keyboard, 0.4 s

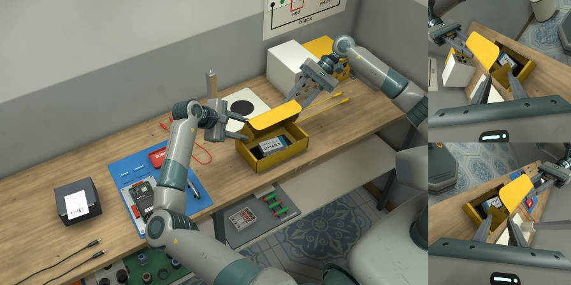R 208 943 1016, -65 67 -36, -76 -56 33, 44. L 41 943 922, 65 67 36, -12 56 -82, 47. Base. Camera 1081, -5 74 68, 100 6 0

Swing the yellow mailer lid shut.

R> d12 f22 s10 i2 q2 j1 x1 L> d3 f22 s15 i1 e2 x1
